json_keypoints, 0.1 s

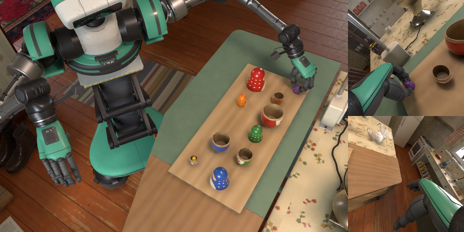R 577 -187 1036, 0 0 -100, 100 0 0, 96, tips 15 -12 123, 21 106 124, 4 106 125, -13 107 122, -28 104 102. L 453 672 819, 0 -1 -100, -93 -38 0, 14, tips 15 -33 124, 24 -61 125, 6 -61 125, -10 -40 61, -20 -39 55. Camera 1080 -20 1774, -58 16 -80, 35 93 -7
{"right": {"points": [577.1, -187.0, 1156.1, 519.2, -186.9, 1036.1, 635.2, -186.9, 1036.2], "thumb": [14.9, -12.0, 123.1], "index": [21.1, 105.6, 124.2], "middle": [3.9, 106.3, 125.3], "ring": [-12.5, 106.7, 121.6], "little": [-28.1, 104.3, 102.2]}, "left": {"points": [452.8, 674.0, 938.6, 437.6, 666.0, 818.7, 468.7, 678.8, 818.6], "thumb": [14.7, -32.7, 124.3], "index": [24.0, -61.1, 125.5], "middle": [5.8, -61.4, 124.7], "ring": [-9.6, -39.7, 60.8], "little": [-20.5, -39.3, 54.7]}}

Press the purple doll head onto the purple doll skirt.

{"right": {"points": [577.2, -187.1, 1156.1, 519.2, -187.1, 1036.1, 635.2, -187.0, 1036.1]}, "left": {"points": [452.4, 673.2, 945.2, 443.5, 667.9, 825.2, 462.0, 675.5, 825.2], "thumb": [16.8, -47.7, 119.3], "index": [22.7, -53.5, 123.3], "middle": [5.4, -54.8, 121.9], "ring": [-9.6, -39.8, 58.4], "little": [-20.5, -39.3, 53.1]}}
